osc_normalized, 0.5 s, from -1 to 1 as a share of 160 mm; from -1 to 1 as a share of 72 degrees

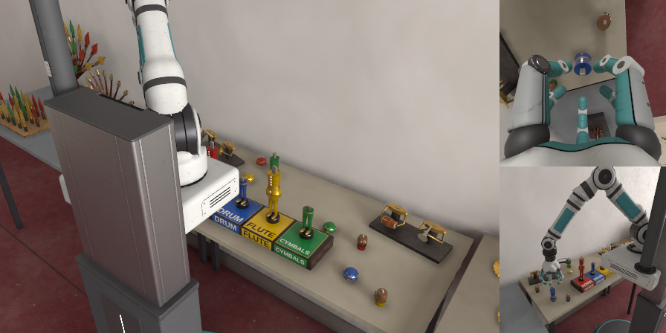R 365 412 142, 0 -1 -100, -27 96 -1, 62, tips 0 -39 146, 37 -12 146, 23 32 147, -23 31 146, -37 -12 147. Base. Camera -527 -656 905, 67 51 -53, 60 -80 0

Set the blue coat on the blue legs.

[-0.001, 0.013, -0.126, -0.001, -0.001, -0.003, 0.21, 0.000, 0.000, 0.000, 0.000, 0.000, 0.000, 0.000, 0.000, 0.000, 0.000, 0.000, 0.000, 0.000, 0.000, 0.000, 0.000, 0.000, 0.000]
